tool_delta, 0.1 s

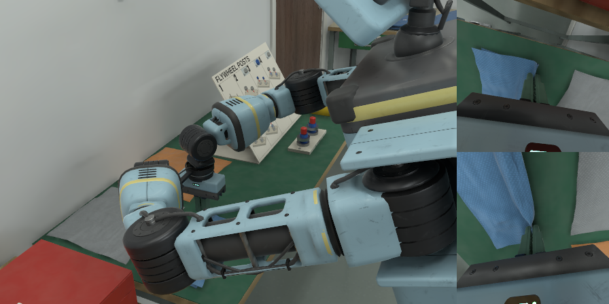R -91 702 1013, 0 100 1, -91 -1 43, 2. L -174 697 848, -1 100 1, -90 -1 44, 2. Base. Camera 721, -2 46 89, 100 4 0

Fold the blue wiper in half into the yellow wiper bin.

R499495485500500499501 L500495489501501499501 B500500500
